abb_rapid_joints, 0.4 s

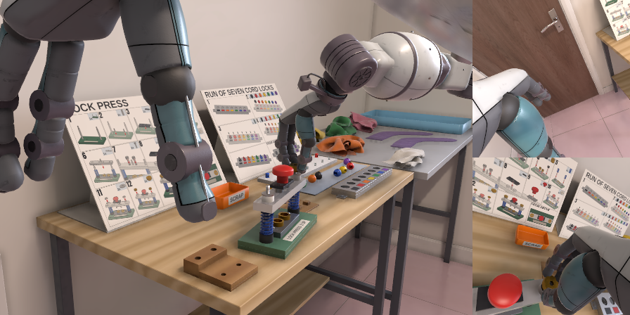R joints 134 58 -90 122 60 -97 96, 712 -262 144, 1 2 -100, 82 -57 0, 18, tips 21 39 153, 34 77 154, 8 78 154. L joints 133 85 -64 123 85 -87 37, 598 429 307, 0 0 -100, -100 0 0, 119, tips 22 14 152, 30 -130 154, 6 -130 154. Torso joints 272. Base. Camera 396 625 387, 45 -86 -24, -88 -47 2
T_ROB_R: MoveAbsJ [133.7,58.3,-89.7,122.4,59.8,-97.2,95.7], vmax, fine, tool0;
T_ROB_R: g_MoveTo 18.4;
T_ROB_R: Set_thumb [20.9,38.7,152.9];
T_ROB_R: Set_index [34.2,77.4,154.4];
T_ROB_R: Set_middle [8.2,77.7,154.0];
T_ROB_L: MoveAbsJ [132.7,85.3,-63.9,122.7,85.4,-87.5,37.0], vmax, fine, tool0;
T_ROB_L: g_MoveTo 119.0;
T_ROB_L: Set_thumb [21.5,13.6,151.9];
T_ROB_L: Set_index [29.9,-129.6,153.6];
T_ROB_L: Set_middle [5.8,-130.2,154.5];
Set_torso [272.1];
Set_base [0.0,0.0,0.0];

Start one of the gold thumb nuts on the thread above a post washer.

T_ROB_R: MoveAbsJ [145.3,44.8,-105.2,109.9,80.8,-114.9,144.0], vmax, fine, tool0;
T_ROB_R: g_MoveTo 3.7;
T_ROB_R: Set_thumb [21.8,54.3,148.5];
T_ROB_R: Set_index [32.8,70.7,152.3];
T_ROB_R: Set_middle [8.5,70.8,151.2];
T_ROB_L: MoveAbsJ [131.7,85.0,-62.2,122.6,85.5,-88.0,37.0], vmax, fine, tool0;
Set_torso [268.4];
Set_base [-0.1,0.0,0.0];
